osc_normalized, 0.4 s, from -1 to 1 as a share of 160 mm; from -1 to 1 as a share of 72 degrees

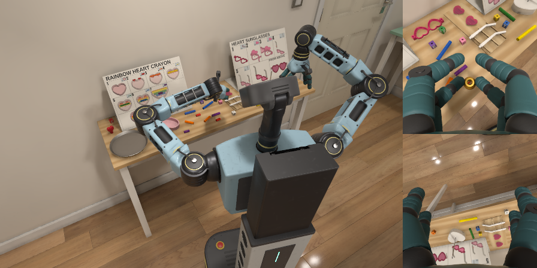R 395 -263 296, 0 0 -100, 0 100 0, 112, tips 19 -66 131, 19 66 131, -19 66 131, -19 -66 131. L 570 22 189, 69 -32 -65, -42 -91 0, 13, tips 19 15 131, 19 -15 131, -19 -15 131, -19 15 131. Base. Camera -477 295 923, 72 -12 -68, -19 -98 -4

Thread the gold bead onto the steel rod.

[0.000, -0.003, -0.001, 0.000, 0.000, 0.000, -1.00, 0.000, 0.000, 0.000, 0.000, 0.000, 0.000, 0.000, 0.000, 0.000, 0.000, 0.000, 0.000, 0.079, -0.527, 0.228, -0.001, -0.004, 0.016, 0.76, 0.000, 0.000, 0.000, 0.000, 0.000, 0.000, 0.000, 0.000, 0.000, 0.000, 0.000, 0.000, 0.000, 0.000, 0.000]
